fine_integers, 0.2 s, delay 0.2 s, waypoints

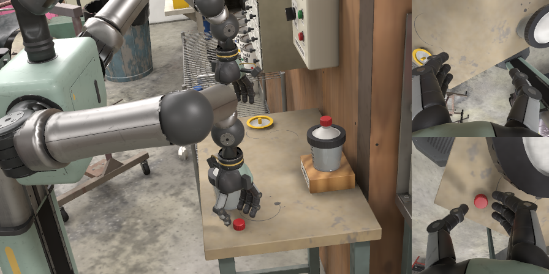R 455 -24 42, 0 0 -100, 71 71 0, 44, tips 0 -32 145, 23 30 146, 0 29 147, -23 30 146. L 443 272 195, -1 0 -100, -50 -87 0, 113, tips 0 66 145, 23 -65 147, 0 -65 147, -23 -64 147. Base. Camera 577 -1122 868, -14 87 -48, 99 9 -12
45468,-2430,4232,-11993,-29022,-74,4418,0,-3238,14451,2303,2960,14634,0,2950,14656,-2303,2974,14640,44300,27247,19458,30316,-8135,-89,11344,0,6639,14472,2303,-6470,14669,0,-6475,14650,-2303,-6383,14715,0,0,0

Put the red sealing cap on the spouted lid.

45540,-2366,2284,-11955,-28974,-169,4447,0,-3240,14461,2303,2864,14612,0,2999,14655,-2303,3030,14641,44298,27204,19397,30271,-8310,-95,11396,0,6673,14466,2303,-6509,14720,0,-6573,14643,-2303,-6418,14707,77,-17,0
